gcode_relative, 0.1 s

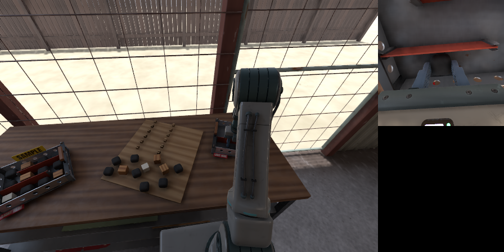R 528 -175 905, 0 0 -100, -34 -94 0, 40. Base. Camera 6 139 1564, 73 -10 -68, -13 -99 0

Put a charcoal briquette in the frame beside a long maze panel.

G91 G1 X0.0 Y0.0 Z0.0 A0.0 B0.0 C0.0 S55.0
